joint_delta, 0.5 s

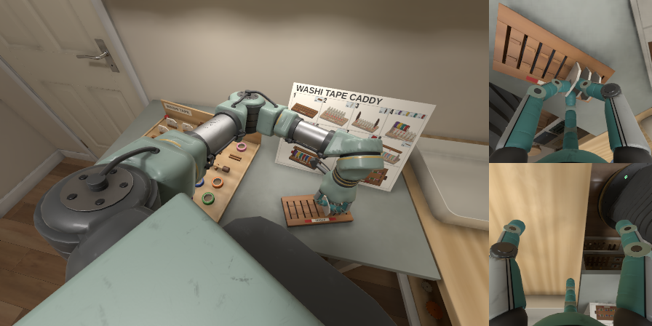R joints 84 94 -84 124 -125 108 86, 303 -470 150, 0 0 -100, 0 100 0, 142, tips 0 -82 147, 71 41 147, -71 41 147. L joints 74 20 -86 109 -146 110 67, 447 30 65, 9 -3 -99, 96 26 8, 10, tips 0 15 146, 7 -4 145, -14 -7 147. Torso joints 366. Base. Head 42 52. Camera 81 47 594, 46 41 -78, 66 -75 0

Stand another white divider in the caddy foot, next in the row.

L472524528490525466479490t500498499i494503497m504499499 B500500500 E499500
